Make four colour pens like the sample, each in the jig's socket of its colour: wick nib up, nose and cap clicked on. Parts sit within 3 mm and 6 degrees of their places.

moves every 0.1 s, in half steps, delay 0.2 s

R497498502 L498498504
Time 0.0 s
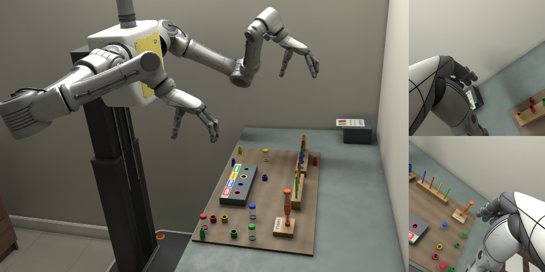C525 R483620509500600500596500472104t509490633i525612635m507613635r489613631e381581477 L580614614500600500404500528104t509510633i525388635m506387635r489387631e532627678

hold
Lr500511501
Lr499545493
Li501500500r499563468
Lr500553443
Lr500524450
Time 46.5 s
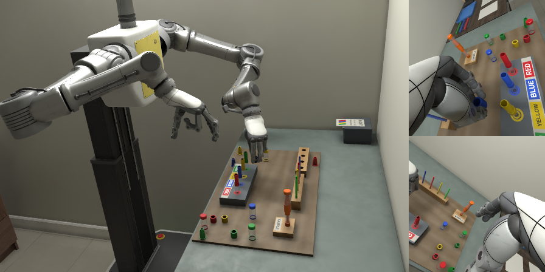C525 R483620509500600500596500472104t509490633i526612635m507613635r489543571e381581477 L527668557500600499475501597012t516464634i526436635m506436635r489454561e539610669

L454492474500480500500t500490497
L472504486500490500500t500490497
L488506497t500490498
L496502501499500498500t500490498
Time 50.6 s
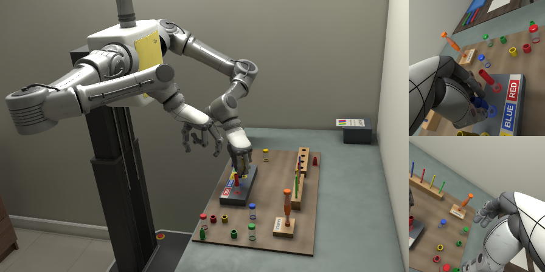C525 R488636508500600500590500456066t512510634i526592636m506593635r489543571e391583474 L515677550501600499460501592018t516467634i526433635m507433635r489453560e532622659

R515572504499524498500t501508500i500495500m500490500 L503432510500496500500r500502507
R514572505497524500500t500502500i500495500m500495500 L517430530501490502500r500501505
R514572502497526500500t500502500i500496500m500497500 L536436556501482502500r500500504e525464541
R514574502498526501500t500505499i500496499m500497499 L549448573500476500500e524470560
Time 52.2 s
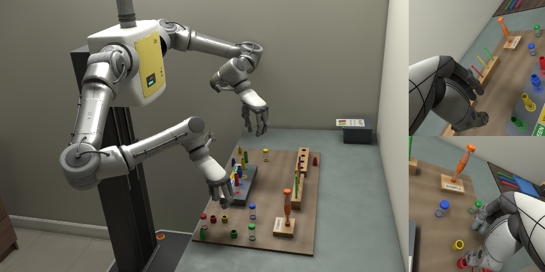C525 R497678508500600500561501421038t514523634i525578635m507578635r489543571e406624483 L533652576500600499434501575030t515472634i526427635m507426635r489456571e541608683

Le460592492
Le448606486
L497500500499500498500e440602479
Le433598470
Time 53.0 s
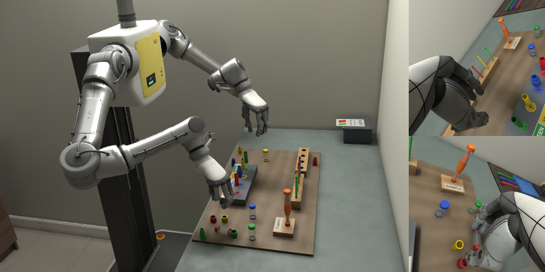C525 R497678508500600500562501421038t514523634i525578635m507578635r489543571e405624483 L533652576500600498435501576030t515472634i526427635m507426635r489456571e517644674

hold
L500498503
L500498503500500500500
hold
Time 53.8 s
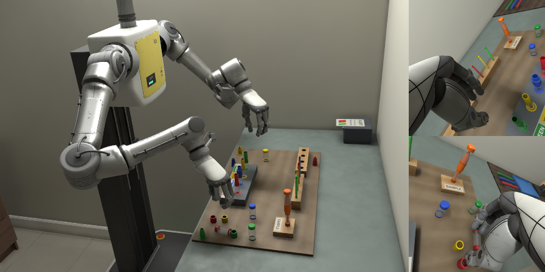C525 R497680508500600500560500420038t514523634i525578635m507578635r489543571e406626485 L534651577500600499434501575030t515472634i526427635m507426635r489456571e514647671

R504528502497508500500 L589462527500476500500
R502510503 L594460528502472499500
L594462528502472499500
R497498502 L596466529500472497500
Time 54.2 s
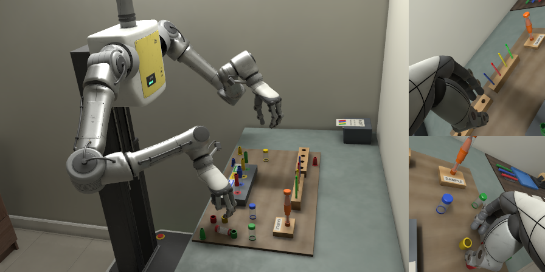C525 R499687508500600500554500416038t514523634i525578635m507578635r489543571e408630487 L551644581499600499423500564030t515472634i526427635m507426635r489456571e520641671

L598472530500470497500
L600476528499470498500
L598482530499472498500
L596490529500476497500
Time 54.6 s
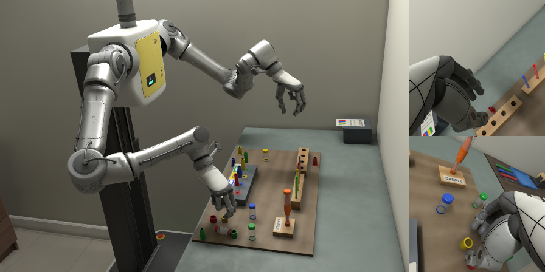C525 R498687508500600499554499416038t514523634i525578635m507578635r489543571e407630487 L572638587499600500411500546030t515472634i526427635m507426635r489456571e526634669

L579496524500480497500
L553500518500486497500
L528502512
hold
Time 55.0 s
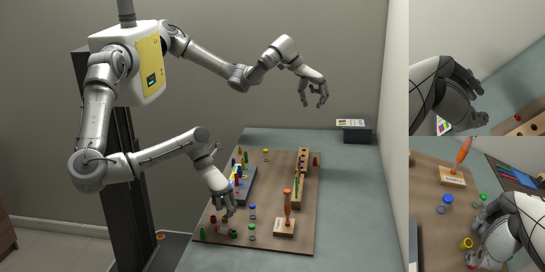C525 R499687508500600499554499416038t514523634i525578635m507578635r489543571e407630487 L591636592499600500405499530030t515472634i526427635m507426635r489456571e530628668

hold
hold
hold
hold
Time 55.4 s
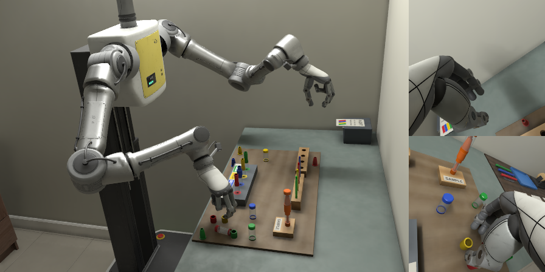C525 R498687508500600499554499416038t514523634i525578635m507578635r489543571e407630487 L594637593500600500404500529030t515472634i526427635m507426635r489456571e530628669

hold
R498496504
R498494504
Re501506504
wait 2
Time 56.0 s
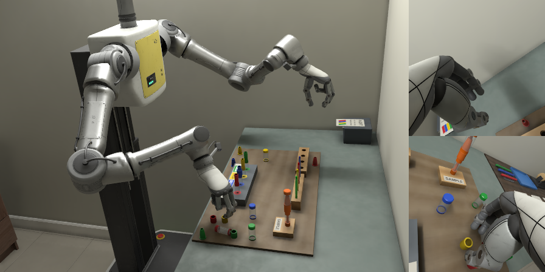C525 R498687508500600499554499416038t514523634i525578635m507578635r489543571e407631487 L594637593501600500404501529030t515472634i526427635m507426635r489456571e530628669

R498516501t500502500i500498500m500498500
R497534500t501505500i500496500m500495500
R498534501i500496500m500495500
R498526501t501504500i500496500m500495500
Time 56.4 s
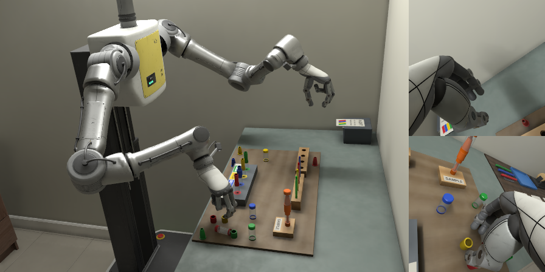C525 R498689508500600499554499416036t514524634i525577635m507577635r489543571e406632488 L594637593501600500404501529030t515472634i526427635m507426635r489456571e530628669

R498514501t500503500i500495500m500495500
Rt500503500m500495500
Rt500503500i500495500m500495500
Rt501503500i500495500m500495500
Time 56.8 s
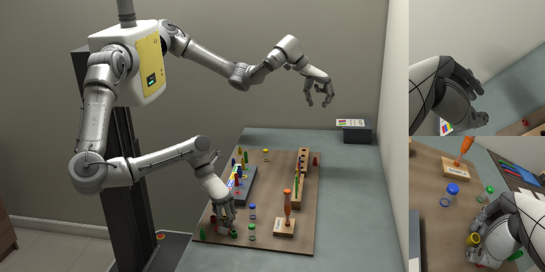C525 R498695508500600499554499416025t515529634i525571635m507570636r489543571e406633489 L594637593501600500404501529030t515472634i526427635m507426635r489456571e530628669

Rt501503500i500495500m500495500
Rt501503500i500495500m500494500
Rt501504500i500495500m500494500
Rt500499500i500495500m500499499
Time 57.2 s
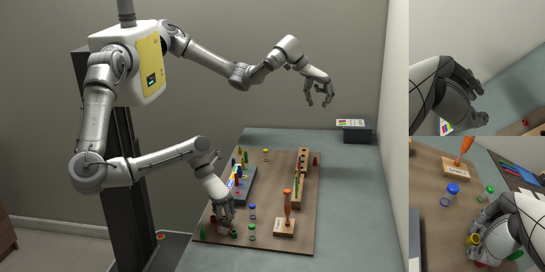C525 R498694508500600499554499416016t516533634i526565635m507564636r489543571e406633489 L594637593501600500404501529030t515472634i526427635m507426635r489456571e530628669

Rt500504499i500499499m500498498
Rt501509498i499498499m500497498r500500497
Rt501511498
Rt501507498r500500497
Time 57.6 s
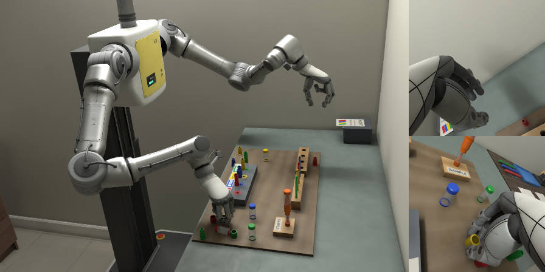C525 R498694508500600499554499416014t516532634i526563636m507562635r489543571e406633489 L594637593501600500404501529030t515472634i526427635m507426635r489456571e530628669

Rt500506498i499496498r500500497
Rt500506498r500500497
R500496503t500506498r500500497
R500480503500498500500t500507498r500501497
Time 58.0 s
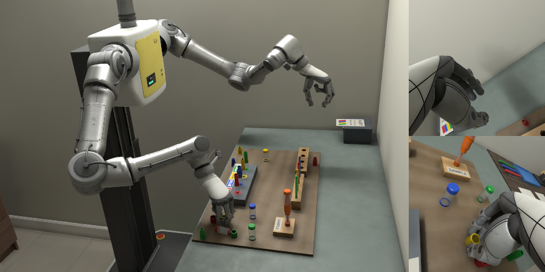C525 R498694508500600499554499416013t516534634i525563635m507562635r489544567e406633489 L594637593501600500404501529030t515472634i526427635m507426635r489456571e530628669

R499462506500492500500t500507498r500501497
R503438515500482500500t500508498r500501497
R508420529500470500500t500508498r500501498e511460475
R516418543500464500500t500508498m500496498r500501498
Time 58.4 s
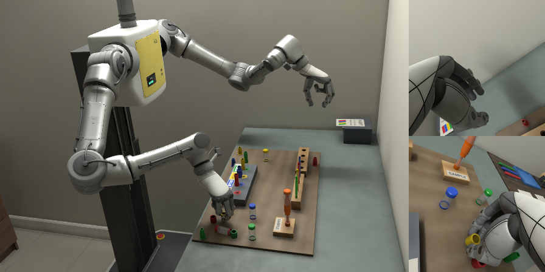C525 R498689509500600499558499419013t516534634i525563635m507562635r489544563e407629486 L594637593501600500404501529030t515472634i526427635m507426635r489456571e530628669

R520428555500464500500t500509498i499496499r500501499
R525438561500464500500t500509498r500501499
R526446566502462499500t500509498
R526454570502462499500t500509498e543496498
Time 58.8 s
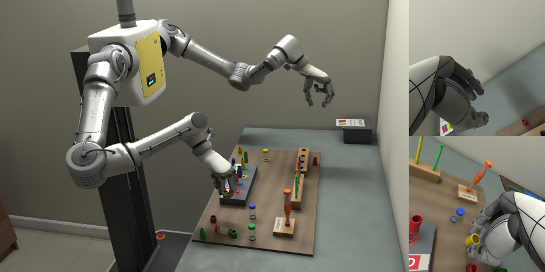C525 R502672518501600499577499437012t516534634i525564635m507562635r489546561e413622482 L594637593501600500404501529030t515472634i526427635m507426635r489456571e530628669

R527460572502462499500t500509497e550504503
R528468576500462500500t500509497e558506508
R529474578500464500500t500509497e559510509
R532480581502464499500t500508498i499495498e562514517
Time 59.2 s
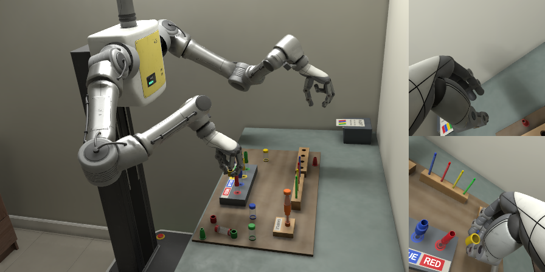C525 R509663533501600499592498462012t516534634i525564635m507562635r489546561e424621482 L594637593501600500404501529030t515472634i526427635m507426635r489456571e530628669

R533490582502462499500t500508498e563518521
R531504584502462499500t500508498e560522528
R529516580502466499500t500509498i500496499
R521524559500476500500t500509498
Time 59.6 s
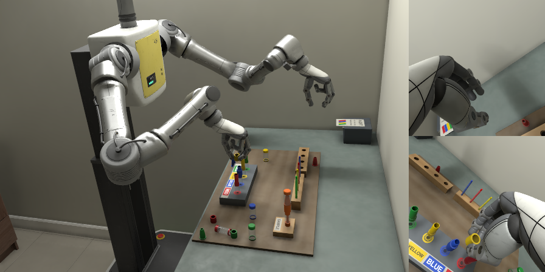C525 R516660551502600499599498489012t516534634i525563635m507562635r489546561e437625487 L594637593501600500404501529030t515472634i526427635m507426635r489456571e530628668

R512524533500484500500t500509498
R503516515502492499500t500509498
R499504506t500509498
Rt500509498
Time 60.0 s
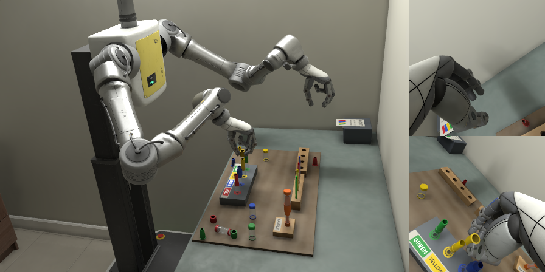C525 R520665561501600499600499506012t516534634i526564635m507562635r489546561e442628490 L594637593501600500404501529030t515472634i526427635m507426635r489456571e530628668

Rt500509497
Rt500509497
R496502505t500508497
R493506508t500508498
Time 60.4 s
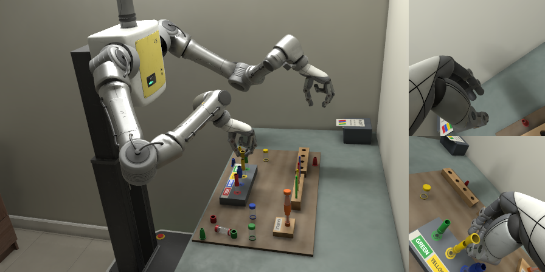C525 R520666562502600500600498506012t516535634i526564635m507562635r489546561e442628490 L594637593501600500404501529030t515472634i526427635m507426635r489456571e530628668

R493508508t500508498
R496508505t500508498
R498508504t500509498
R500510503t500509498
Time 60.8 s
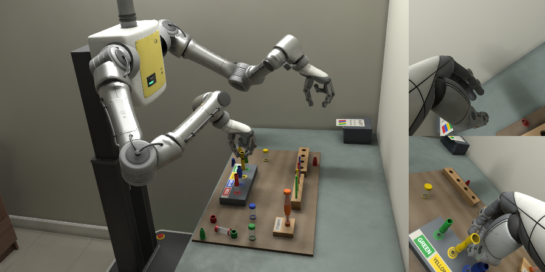C525 R519667562502600500600498506012t516534634i526564635m507562635r489546561e442629491 L594637593501600500404501529030t515472634i526427635m507426635r489456571e530628668

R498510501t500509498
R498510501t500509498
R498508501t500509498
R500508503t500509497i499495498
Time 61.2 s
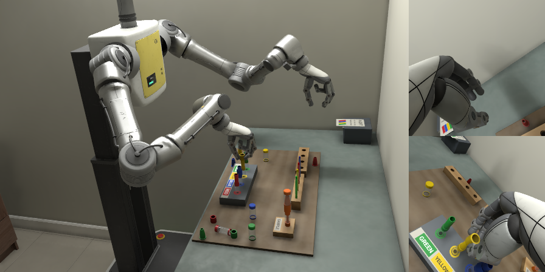C525 R519670562502600500600498506012t516534634i526564635m507562635r489546561e441630491 L594637593501600500404501529030t515472634i526427635m507426635r489456571e530628668

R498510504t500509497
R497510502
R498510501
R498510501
